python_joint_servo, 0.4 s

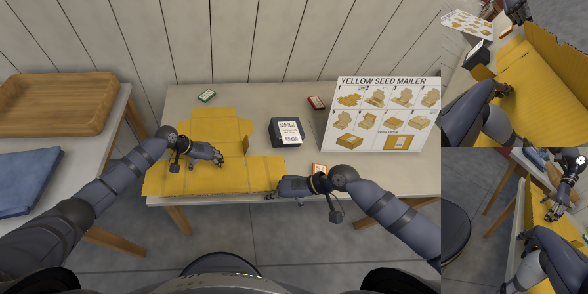R joints 1 53 -30 110 76 -57 -55, 355 -219 24, 0 0 -100, 21 98 0, 72, tips 15 -12 123, 15 106 124, 6 43 74, -10 40 66, -22 39 59. L joints 31 23 -47 81 67 -63 -54, 498 58 15, 2 -3 -100, -13 99 -3, 96, tips 15 11 123, 21 -106 124, 4 -106 125, -13 -107 122, -28 -104 102. Torso joints 765. Base. Head 0 55. Camera 119 0 686, 58 0 -82, 0 -100 0
right.servo_j([0.018, 0.929, -0.522, 1.921, 1.321, -0.988, -0.966])
right.gripper.move(0.072)
right.move_thumb(0.015, -0.012, 0.123)
right.move_index(0.015, 0.106, 0.124)
right.move_middle(0.006, 0.043, 0.074)
right.move_ring(-0.010, 0.040, 0.066)
right.move_little(-0.022, 0.039, 0.059)
left.servo_j([0.542, 0.410, -0.812, 1.411, 1.174, -1.096, -0.940])
left.gripper.move(0.096)
left.move_thumb(0.015, 0.011, 0.123)
left.move_index(0.021, -0.106, 0.124)
left.move_middle(0.004, -0.106, 0.125)
left.move_ring(-0.013, -0.107, 0.122)
left.move_little(-0.028, -0.104, 0.102)
torso.move(0.765)
base.move(0.000, 0.000, 0.000)
head.move(0.002, 0.958)

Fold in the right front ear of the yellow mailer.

right.servo_j([0.216, 0.803, -0.569, 1.794, 1.286, -1.088, -0.907])
right.move_index(0.016, 0.106, 0.124)
right.move_middle(0.006, 0.044, 0.074)
right.move_ring(-0.010, 0.040, 0.067)
right.move_little(-0.021, 0.039, 0.060)
left.servo_j([0.544, 0.400, -0.827, 1.374, 1.166, -1.103, -0.953])
left.gripper.move(0.087)
left.move_thumb(0.014, 0.006, 0.123)
left.move_middle(0.006, -0.095, 0.127)
